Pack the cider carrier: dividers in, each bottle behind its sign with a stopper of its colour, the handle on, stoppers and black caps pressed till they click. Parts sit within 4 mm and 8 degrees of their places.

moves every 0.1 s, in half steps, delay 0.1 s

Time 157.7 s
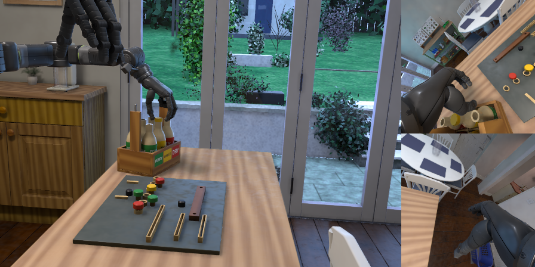C514 R456512417500600500585500447096t515488623i521606624m504606625r487607622l472604602e369500404 L466575611501600501402501521038t515479624i524427625m506426625r490460566l479460559e370526647

L509526400500508500500e551494477
L508542409500508500500
L508556418500508500500
L504574432499506502500
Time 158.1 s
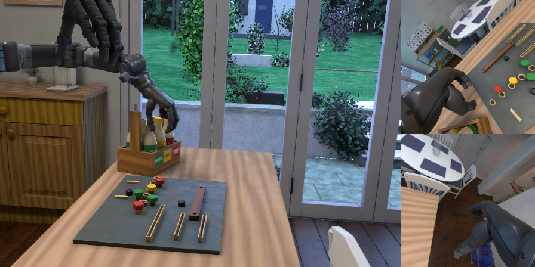C514 R456512417500600500585500447096t515488623i521606624m504606625r487607622l472604602e369500404 L468580592501600501403500526038t515479624i524427625m506426625r490460566l478461559e381525642

L503584448
L500590465
L499590478
L498572487e519520484
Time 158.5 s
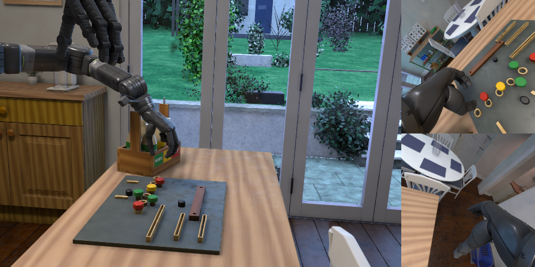C514 R456512417500600500585500447096t515488623i521606624m504606625r487607622l472604602e369500404 L470599578499600500404499529038t515479624i524427625m506426625r490460566l478461560e390530636

L499550495e511512490
L498522499e506506494
hold
hold
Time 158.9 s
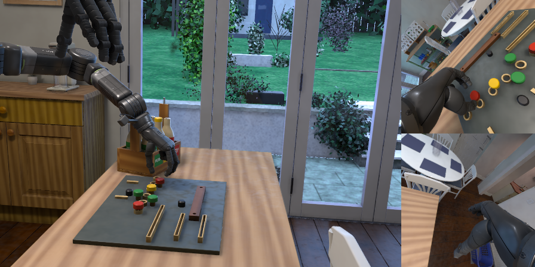C514 R456512417500600500585500447096t515488623i521606624m504606625r487607622l472604602e369500404 L470611577500600500404500529038t515479624i524427625m506426625r490460566l478461560e392534634

hold
L500508500
L500520500t500498500i500501500m500503500
L497526501t500495500i500503500m500505500
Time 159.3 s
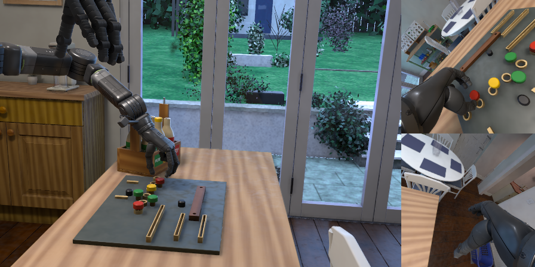C514 R456512417500600500585500447096t515488623i521606624m504606625r487607622l472604602e369500404 L470612577500600500404500529038t515479624i524427625m506426625r490460566l478461560e393534634

L497522501
L497512501t500496500i500504500m500505500
L498502499t500496500i500503500m500505500
Li500503500m500505500
